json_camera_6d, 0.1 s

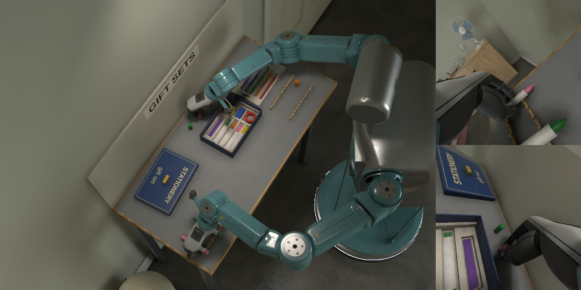R -64 -107 1998, 7 41 91, -100 9 3, 2, tips 15 34 124, 16 59 126, 6 44 73. L -70 328 1810, 6 41 91, 55 -77 31, 10, tips 15 -35 124, 24 -60 125, 7 -60 125. Base. Camera 1799, -7 -41 -91
{"right": {"position": [-0.064, -0.107, 1.998], "rotation": [0.074, 0.909, -0.410, -0.995, 0.094, 0.030], "gripper": 0.002, "thumb": [0.015, 0.034, 0.124], "index": [0.016, 0.059, 0.126], "middle": [0.006, 0.044, 0.073]}, "left": {"position": [-0.070, 0.328, 1.810], "rotation": [-0.831, -0.485, 0.273, 0.553, -0.775, 0.306], "gripper": 0.010, "thumb": [0.015, -0.035, 0.124], "index": [0.024, -0.060, 0.125], "middle": [0.007, -0.060, 0.125]}, "base": [0.000, 0.000, 0.000]}

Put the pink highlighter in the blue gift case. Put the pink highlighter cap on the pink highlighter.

{"right": {"position": [-0.064, -0.107, 1.998], "rotation": [0.074, 0.909, -0.410, -0.995, 0.094, 0.030], "gripper": 0.000, "thumb": [0.017, 0.051, 0.119], "index": [0.019, 0.044, 0.120], "middle": [0.006, 0.044, 0.070]}, "left": {"position": [-0.070, 0.327, 1.807], "rotation": [-0.831, -0.485, 0.273, 0.553, -0.775, 0.306], "gripper": 0.000, "thumb": [0.017, -0.050, 0.119], "index": [0.023, -0.053, 0.123], "middle": [0.006, -0.052, 0.122]}, "base": [0.000, 0.000, 0.000]}
